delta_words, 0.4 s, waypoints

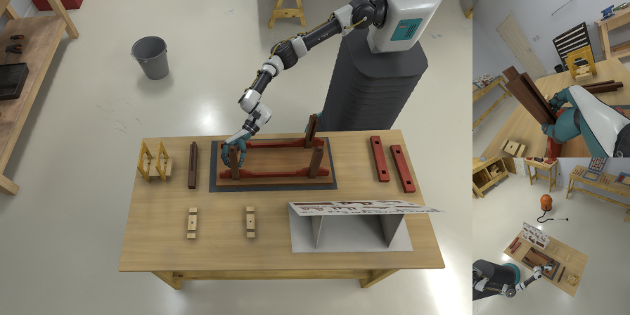R -71 1044 604, -2 43 -90, -100 -2 1, 22, tips 15 27 124, 24 64 126, 7 64 125, -10 41 58, -21 38 54. Base. Camera 1156, -5 85 52, 100 6 0

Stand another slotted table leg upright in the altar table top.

R down 11 close 15t504529489i498484495m499487495r500500499l501500500 B500500500
